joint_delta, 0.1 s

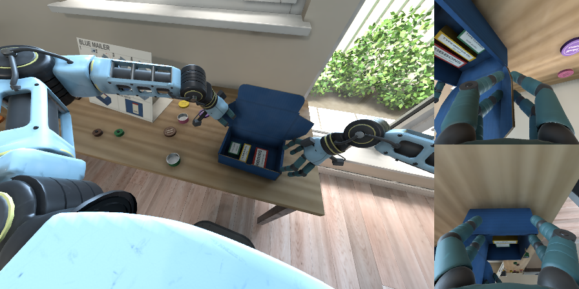R joints 105 54 -118 111 -69 52 45, 440 -130 76, 0 44 -90, -100 1 0, 77, tips 19 -47 131, 19 47 131, -19 47 131, -19 -47 130. L joints 107 55 -111 120 -105 52 128, 508 133 136, 46 -29 -84, 54 84 0, 7, tips 19 12 131, 19 -11 131, -19 -13 131, -19 12 131. Torso joints 586. Base. Head 20 55. Camera 117 25 535, 54 20 -82, 34 -94 0

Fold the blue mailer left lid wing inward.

R494489492495487495505501t500500500i500500500m500502501r500494501 L500491501502487509535532t500520499i500480500m500482499r500519500 T499 B500500500
